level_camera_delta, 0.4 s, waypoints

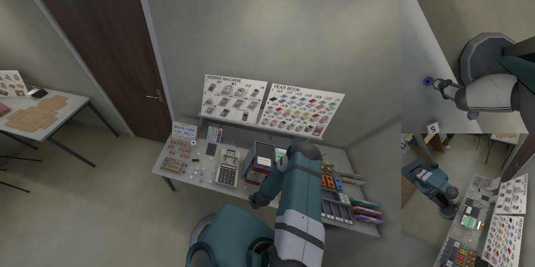R 347 1006 195, -4 75 66, 12 66 -74, 0, tips 64 45 113, 21 48 121, 6 38 106. Base. Camera 1077, 0 81 59, 100 0 0

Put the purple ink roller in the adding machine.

R502507507491520506500t500501500i500500500m500500500
